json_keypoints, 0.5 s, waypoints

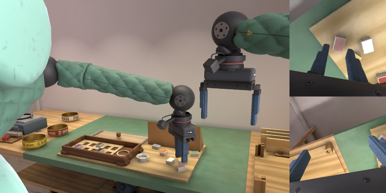R 604 -149 266, 0 0 -100, 0 100 0, 110. L 729 35 66, 0 0 -100, 59 81 0, 32. Camera 6 -296 437, 82 54 -19, 55 -84 -3
{"right": {"points": [604.7, -148.6, 385.8, 604.4, -213.6, 265.8, 604.5, -83.6, 265.8]}, "left": {"points": [728.9, 34.6, 185.9, 744.2, 56.1, 65.9, 713.3, 14.0, 65.8]}}

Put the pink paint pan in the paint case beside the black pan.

{"right": {"points": [604.7, -147.9, 385.8, 604.6, -213.0, 265.9, 604.6, -83.0, 265.7]}, "left": {"points": [729.4, 37.7, 155.0, 744.7, 59.2, 35.0, 713.8, 17.1, 34.9]}}
